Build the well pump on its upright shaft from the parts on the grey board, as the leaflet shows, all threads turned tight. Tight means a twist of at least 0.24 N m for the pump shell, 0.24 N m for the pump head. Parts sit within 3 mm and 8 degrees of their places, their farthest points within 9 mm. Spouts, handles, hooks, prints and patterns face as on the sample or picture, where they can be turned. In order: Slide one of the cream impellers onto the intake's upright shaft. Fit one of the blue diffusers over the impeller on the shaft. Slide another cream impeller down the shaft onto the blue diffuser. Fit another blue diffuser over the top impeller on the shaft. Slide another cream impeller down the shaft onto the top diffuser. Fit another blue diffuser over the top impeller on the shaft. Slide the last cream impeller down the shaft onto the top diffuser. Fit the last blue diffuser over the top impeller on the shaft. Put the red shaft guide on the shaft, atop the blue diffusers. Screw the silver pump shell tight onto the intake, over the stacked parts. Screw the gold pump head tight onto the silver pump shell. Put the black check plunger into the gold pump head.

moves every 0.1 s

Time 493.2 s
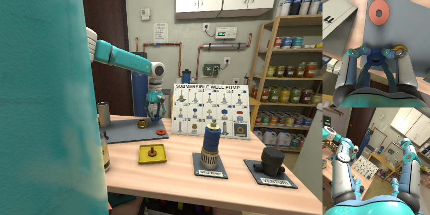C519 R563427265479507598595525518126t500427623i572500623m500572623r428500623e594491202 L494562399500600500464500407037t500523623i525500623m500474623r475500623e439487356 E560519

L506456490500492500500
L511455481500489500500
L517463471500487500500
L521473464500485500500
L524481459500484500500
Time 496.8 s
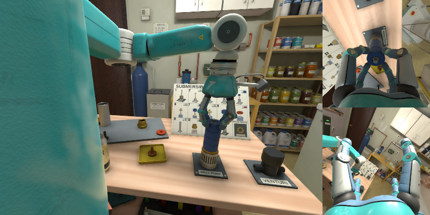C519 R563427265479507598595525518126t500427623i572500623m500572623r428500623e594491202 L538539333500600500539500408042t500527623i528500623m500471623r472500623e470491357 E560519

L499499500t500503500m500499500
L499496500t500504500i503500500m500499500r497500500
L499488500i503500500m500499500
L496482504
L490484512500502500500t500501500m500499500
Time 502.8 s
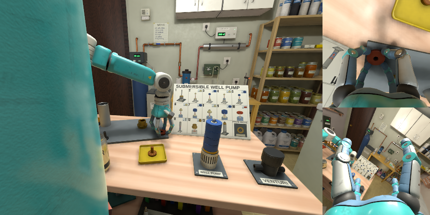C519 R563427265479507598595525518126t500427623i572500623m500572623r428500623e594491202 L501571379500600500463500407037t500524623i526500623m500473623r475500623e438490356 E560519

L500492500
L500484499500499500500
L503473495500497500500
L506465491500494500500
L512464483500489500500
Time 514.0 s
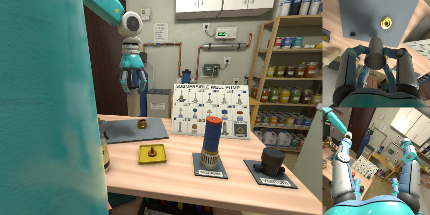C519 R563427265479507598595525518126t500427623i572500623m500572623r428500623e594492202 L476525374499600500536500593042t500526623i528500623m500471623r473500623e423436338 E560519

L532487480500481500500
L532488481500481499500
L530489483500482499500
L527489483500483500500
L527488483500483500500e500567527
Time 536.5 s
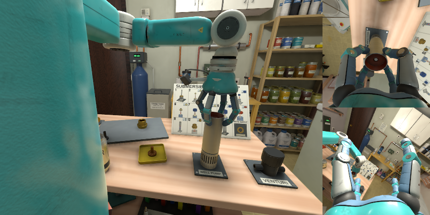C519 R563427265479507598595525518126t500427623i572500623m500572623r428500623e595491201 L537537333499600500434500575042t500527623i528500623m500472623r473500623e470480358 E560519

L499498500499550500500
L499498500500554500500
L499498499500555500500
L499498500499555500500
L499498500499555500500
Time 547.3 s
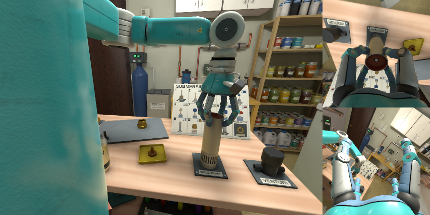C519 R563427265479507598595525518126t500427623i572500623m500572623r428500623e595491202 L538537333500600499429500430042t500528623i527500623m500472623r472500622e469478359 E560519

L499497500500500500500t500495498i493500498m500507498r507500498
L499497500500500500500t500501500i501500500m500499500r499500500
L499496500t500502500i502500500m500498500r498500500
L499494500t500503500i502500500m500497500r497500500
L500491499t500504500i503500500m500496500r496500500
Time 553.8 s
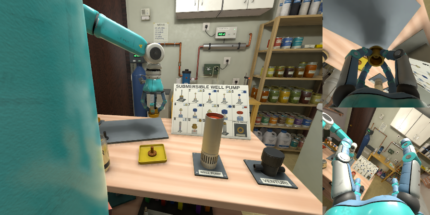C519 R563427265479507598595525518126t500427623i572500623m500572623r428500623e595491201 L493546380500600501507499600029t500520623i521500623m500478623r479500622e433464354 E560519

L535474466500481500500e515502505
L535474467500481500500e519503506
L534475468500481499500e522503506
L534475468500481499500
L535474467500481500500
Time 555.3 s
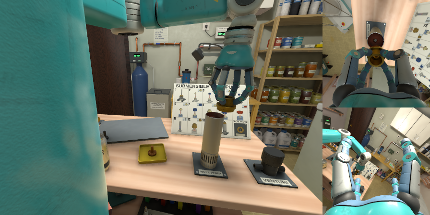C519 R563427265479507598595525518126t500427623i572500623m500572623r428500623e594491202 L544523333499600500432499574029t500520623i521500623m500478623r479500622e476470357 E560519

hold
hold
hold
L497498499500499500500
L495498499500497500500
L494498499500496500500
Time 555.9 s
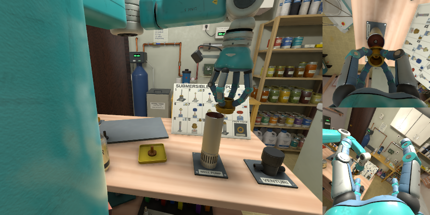C519 R563427265479507598595525518126t500427623i572500623m500572623r428500623e595491202 L543524333499600500431499572029t500520623i521500623m500478623r479500622e475470357 E560519

L493497499499496500500t500480489i471500483m499529483r525500486
L493497500499496500500
L494497500500496499500
L494498499500496500500
L494498499500496500500
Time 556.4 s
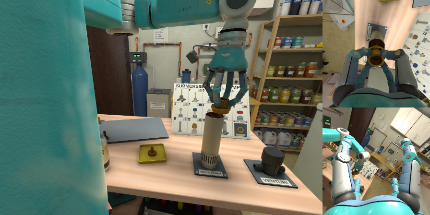C519 R563427265479507598595525518126t500427623i572500623m500572623r428500623e595491202 L540524333499600499426500567029t500520623i521500623m500478623r479500622e472470358 E560519

L494499500500496500500
L494499500500496500500
L494500499500496500500
L495500499500497500500
L497501500500498500500
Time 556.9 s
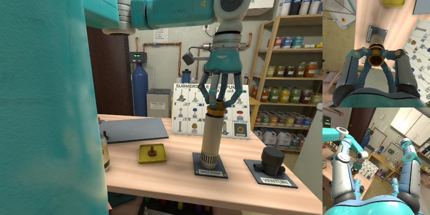C519 R563427265479507598595525518126t500427623i572500623m500572623r428500623e595491202 L537525333499600499421500561029t500520623i521500623m500478623r479500622e470470358 E560519

L499503500
L499503499m499529483r525500487
L499503499m499529483
L499503499m499529483
L499502499m499529483
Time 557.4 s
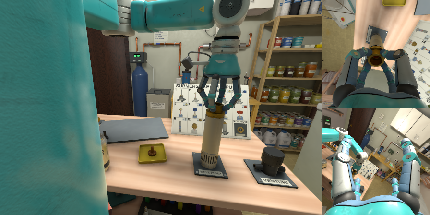C519 R563427265479507598595525518126t500427623i572500623m500572623r428500623e595491202 L537527333499600499420500561029t500520623i521500623m500478623r478500622e469471358 E560519

L499497499m499529483
Lm498529483
Lm498529483
Lm498529483
Lm498529483
Lm498529483
L499498499500507500500m498529483
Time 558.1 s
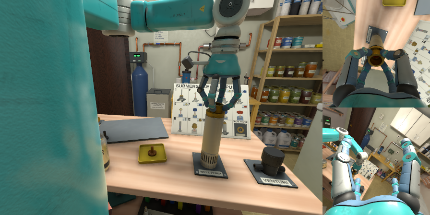C519 R563427265479507598595525518126t500427623i572500623m500572623r428500623e595491201 L537527333499600499420500561029t500520623i521500623m500478623r478500623e469471358 E560519

L499498499500520500500m498529483
L499498499499534500500m498529483
L499498499499546500500m498529483
L499498499499552499500m498529483
L499498499499555499500m498529483
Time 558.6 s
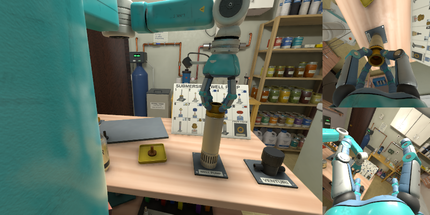C519 R563427265479507598595525518126t500427623i572500623m500572623r428500623e595491201 L537527333499600499467501594029t500520623i521500623m500478623r478500623e469472358 E560519

L499498499500555500500m498529483
L499498498500555500500m498529483
L499498498499555500500m498529483
L498498499499555500500t500479488m498529483
L498498499499555500500m498529483e499497501
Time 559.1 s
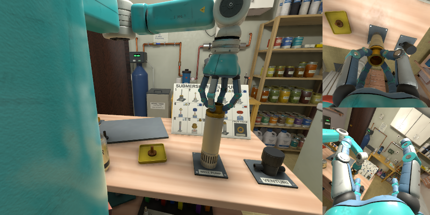C519 R563427265479507598595525518126t500427623i572500623m500572623r428500623e595491201 L537527333499600499565502576029t500520623i521500623m500478623r478500623e470473358 E560519

L498498499499555500500m498529483
L498498499499555500500m498529483
L498498499499555500500m497529483
L498498499499555500500m497529483
L498498499499555500500m497529483
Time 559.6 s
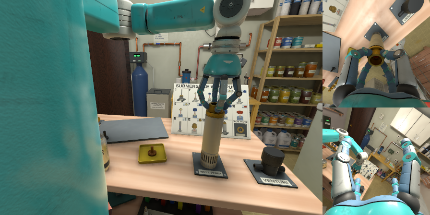C519 R563427265479507598595525518126t500427623i572500623m500572623r428500623e594491202 L537527333499600499598501482029t500520623i521500623m500478623r478500623e470473358 E560519

L497498499499555500500m497529483
L498498499499555500500m497529483
L498498500499555500500m497529483
L498498500499555500500m497529483
L498498500499555500500m497529483
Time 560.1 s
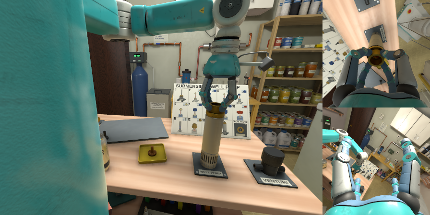C519 R563427265479507598595525518126t500427623i572500623m500572623r428500623e595491202 L537527333500600499523499403029t500520622i521500623m500478623r478500623e469474358 E560519

L498498500500555500500m497529483e500498500
L498498500500554500500m497529482
L498498500499555500500m497529482
L499498500499555500500m497529482
L499498500500555500500m497529482r525499487
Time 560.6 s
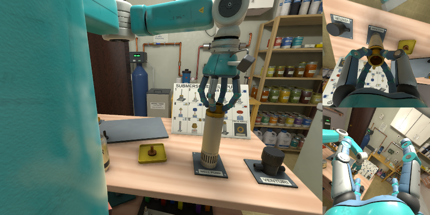C518 R560426272479507598595525518126t500427623i572500623m500572623r428500623e592490209 L535526340500600498428499431029t500520622i521500623m500478622r478500623e467473366 E560519

L499498500500555500500m497529482r525499487
L499498500499555500500m497529482r525499487
L499498500499549500500m497529482r525499487
L499498499500540500500m497529482r525499487
L499498499500527500500m497529482r525499487e500497500
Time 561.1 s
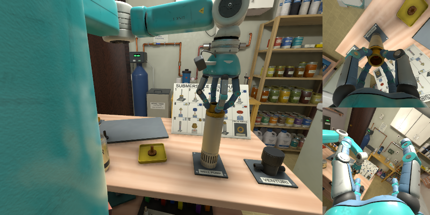C518 R560426272479507598595525518126t500427623i572500623m500572623r428500623e592490209 L535526340499600499402500517029t500520622i521500623m500478622r478500623e467474366 E560519

L499498499500512500500t499479488i472499483m497529482r525499487
Lt499479488i472499483m497529482r525499487
Lt499479488i472499483m497529483r525499487
Lt499479488i472499483m497529483r525499487
L499499499t500489495i485500493m498516493r513500495
L499499499500499500500t500499500i499500500m500501500r501500500
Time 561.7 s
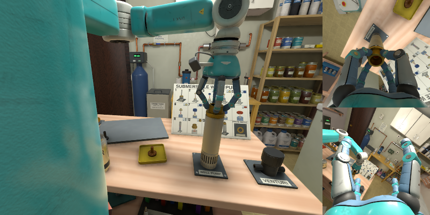C519 R563427265479507598595525518126t500427623i572500623m500572623r428500623e594491201 L537528333499600499404500528029t500521623i521500623m500478623r478500623e469474358 E560519

L499499499500497500500t500501500i501500500m500499500r499500500
L499499499500495500500t500503500i502500500m500498500r498500500
L499499499500488500500t500503500i503500500m500497500r497500500
L499499500500479500500t500503500i504500500m500497500r497500500
L499499500501467500500m500497500r497500500
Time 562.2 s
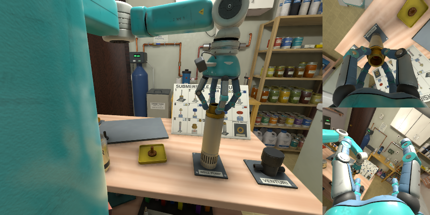C519 R563427265479507598595525518126t500427623i572500623m500572623r428500623e595491202 L537528333499600499400499502038t500525623i525500623m500474623r474500623e469475359 E560519

L499499500501455500500t500502500i503500500m500499500
L500498499501448500500t500502500m500499500
L500498500501445500500
L500498500500445500500e500497500
L499499500500445500500t500501500
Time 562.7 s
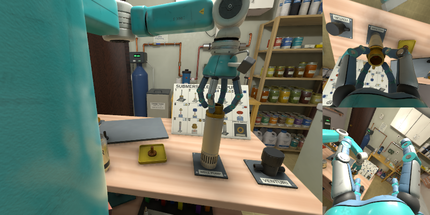C519 R563427265479507598595525518126t500427623i572500623m500572623r428500623e595491202 L537528333499600499444498417041t500527623i527500623m500473623r472500623e469474359 E560519

L499499500501445500500
L499499499501445500500
L499498499501445500500
L499498499501445500500
L499499499500445500500e500497500
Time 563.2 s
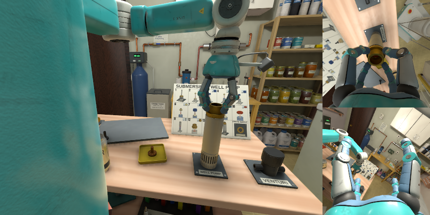C519 R563427265479507598595525518126t500427623i572500623m500572623r428500623e595491202 L537527333499600499534499406042t500528623i527500623m500473623r472500623e469474359 E560519

L499499500500445500500
L499498500501445500500
L500498499501445500500
L500499499501446500500
L499499500501446501500
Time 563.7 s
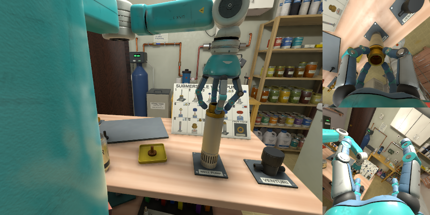C519 R563427265479507598595525518126t500427623i572500623m500572623r428500623e595491202 L537527333499600499600501492042t500528623i527500623m500473623r472500623e469473359 E560519

L499499500500445500500
L500498499501445500500e501496500
L499498499501445500500
L499499500501445500500
L499499500501445500500
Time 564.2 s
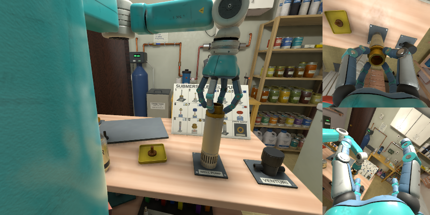C519 R563427265479507598595525518126t500427623i572500623m500572623r428500623e595491202 L537528333499600499556501583042t500528623i527500623m500473623r472500623e469472359 E560519

L500499500501445500500
L500498499500445500500
L499498499500445500500
L499499500501445500500e500497501
L499499500501446500500
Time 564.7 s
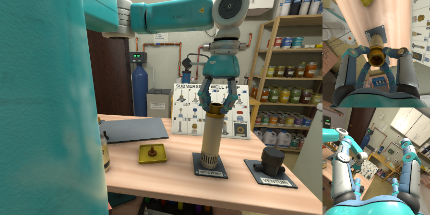C519 R563427265479507598595525518126t500427623i572500623m500572623r428500623e595491201 L537528333500600499457501590042t500528623i527500623m500473623r472500623e469472358 E560519

L499498499501451500500
L499499499500461501500
L500499500500475500500t500495500i494500500m500505500r506500500
L500499500500489500500
Lt500495500i494500500m500505500
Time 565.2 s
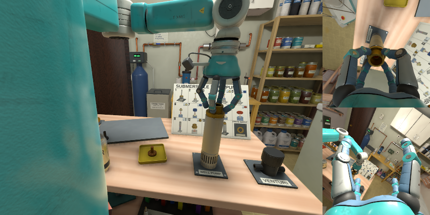C519 R563427265479507598595525518126t500427623i572500623m500572623r428500623e595491202 L537528333499600499418500557035t500524623i523500624m500476623r476500624e469472358 E560519

Lt500495500i494500500m500505500
Lt500497499i494500498m500505498r506500498
Lt500489495i483500492m500516493r518500492
Lt500485493i478500488m500522489r524500488
L499498500500508500500t500486493r523500489
L499498499500522500500r522500489
L499498499500535499500
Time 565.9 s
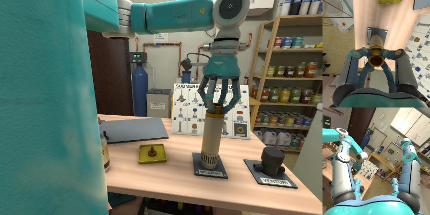C519 R563427265479507598595525518126t500427623i572500623m500572623r428500623e595491201 L537528333499600499433500575030t500521623i521500623m500478623r477500623e470472358 E560519

L499498499499546499500i480500490
L499498499499553500500e501499501
L500498499499555500500
L499498499499555500500t500485493i477500488m500523488r525500487
L499498499500555500500t500483491i475500485m499525486r527500485
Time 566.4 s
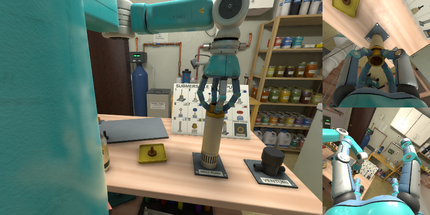C519 R563427265479507598595525518126t500427623i572500623m500572623r428500623e595491202 L537528333499600498517502599030t500521623i521500623m500478623r477500623e469472358 E560519

L499498499500555500500t500481490i472500483m499527484r529500483
L499498498499555500500
L499498499499555500500t500483492i475500486m499525487r527500486
L498498499499555500500t500481490i472500484m499527485r529500484
L498498498499555500500m499527485e500497500
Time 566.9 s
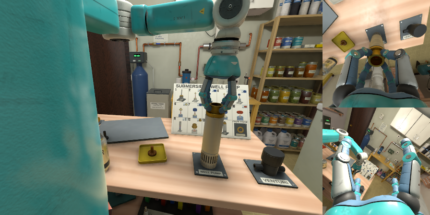C519 R563427265479507598595525518126t500427623i572500623m500572623r428500623e595491202 L537528333499600499597501525030t500521623i521500623m500478622r478500623e470473358 E560519

L498498499499555500500m499527485
L498498499499555500500m499527485r528500484
L498498499499555500500
L498498499499555500500
L498498499499555500500
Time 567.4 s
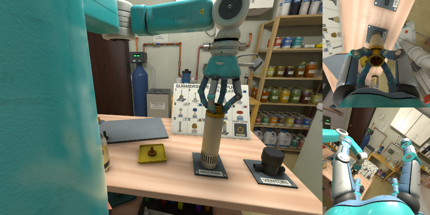C519 R563427265479507598595525518126t500427623i572500623m500572623r428500623e594491201 L537528333500600499577500436030t500521622i521500623m500478622r478500623e469473358 E560519

L498498499499555500500
L498498499499554500500
L498498499499554500500
L498498499500555500500
L498498499500555500500
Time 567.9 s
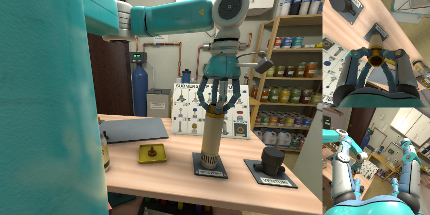C519 R563427265479507598595525518126t500427623i572500623m500572623r428500623e594491201 L537528333500600499474499404030t500521622i521500623m500478622r478500623e469474358 E560519

L498498500500555501500
L498498500499555501500e501496500
L498498500499555500500
L498498500499555500500
L498498500500555500500
